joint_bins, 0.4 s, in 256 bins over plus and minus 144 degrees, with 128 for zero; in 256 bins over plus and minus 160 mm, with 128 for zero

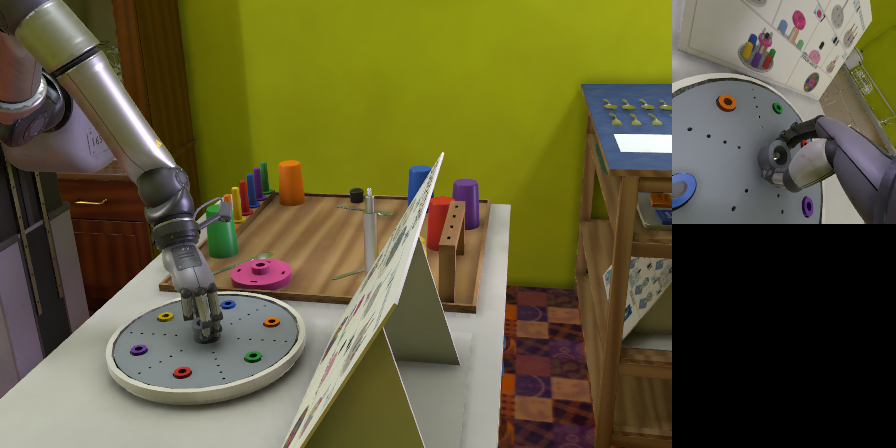R joints 143 31 -8 118 -121 -36 135, 453 -350 841, 0 0 -100, 62 -78 0, 29, tips 13 17 104, 20 59 105, 5 59 105, -9 36 46. Torso joints 724. Base. Camera 859 -1178 1336, -23 90 -37, 97 23 -4

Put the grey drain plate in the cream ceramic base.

128 128 128 128 128 128 128 107 127 108 133 129 139 130 128 139 130 128 128 128 128 128 128 128
